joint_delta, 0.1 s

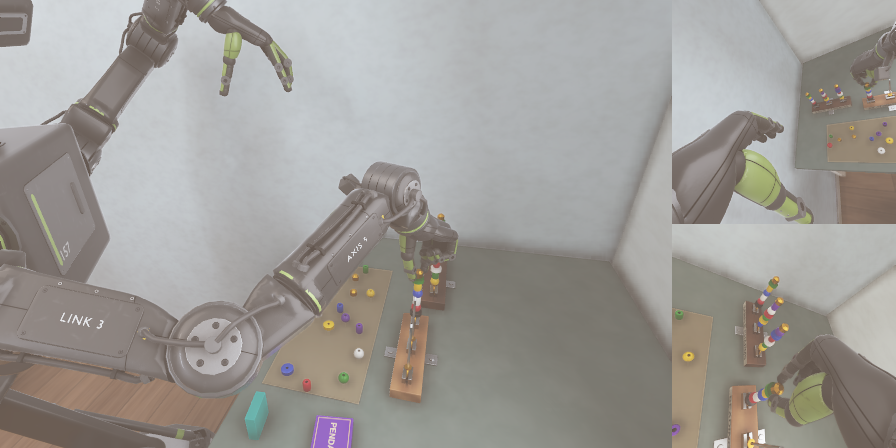R joints 71 19 -48 66 54 -74 3, 660 -110 145, 1 0 -100, 87 50 1, 9, tips 17 30 124, 16 62 127, 7 44 77, -10 40 69, -21 39 62. L joints 137 39 -89 101 -81 96 -117, 425 142 438, 0 0 -100, -100 0 0, 96, tips 15 12 123, 21 -106 124, 4 -106 125, -13 -107 122, -28 -104 102. Torso joints 372. Base. Camera 393 -632 544, 19 86 -47, 97 -24 -4

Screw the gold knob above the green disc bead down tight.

R500500500500500500500502t492499500i507501500m500500499r500500500l500500500 B500500500
